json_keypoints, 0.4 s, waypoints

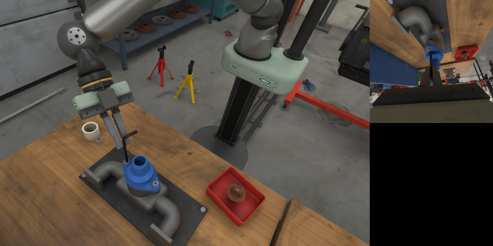R 755 -27 187, 19 65 -73, -96 29 0, 6. Base. Camera 944 229 583, -60 -33 -73, -58 81 11
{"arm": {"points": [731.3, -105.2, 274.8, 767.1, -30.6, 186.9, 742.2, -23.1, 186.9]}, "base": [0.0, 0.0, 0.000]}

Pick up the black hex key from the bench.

{"arm": {"points": [725.4, -103.1, 271.1, 763.5, -30.1, 183.3, 744.5, -23.0, 183.3]}}
